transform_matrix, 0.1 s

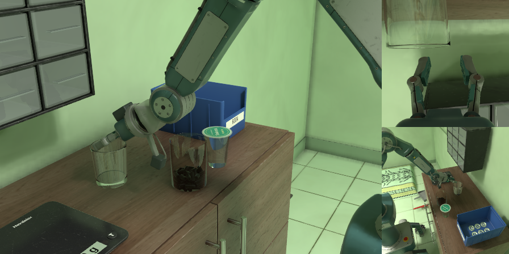R 645 35 117, 83 4 -55, -5 100 0, 37. Camera 77 693 489, 44 -81 -38, -88 -47 -2
matrix: -0.551 -0.053 0.833 0.645 -0.029 0.999 0.044 0.035 -0.834 0.001 -0.552 0.117; gripper: 0.037

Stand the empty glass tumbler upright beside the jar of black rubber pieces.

matrix: -0.553 -0.049 0.832 0.659 -0.027 0.999 0.041 0.033 -0.833 0.000 -0.553 0.102
